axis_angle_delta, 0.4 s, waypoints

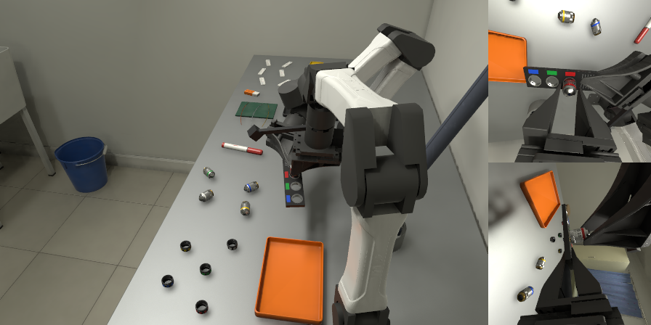R 221 -68 134, 24 94 -23, -4 24 97, 7. L 211 -29 162, 4 -23 -97, 6 -97 24, 31. Camera 153 681 687, 19 -79 -59, -98 -22 -3

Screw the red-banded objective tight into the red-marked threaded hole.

right position: 0.0 0.0 0.0; gripper: 0.0
left position: -0.1 -0.1 -0.1; rotation: -0.06 0.24 0.97 47.2
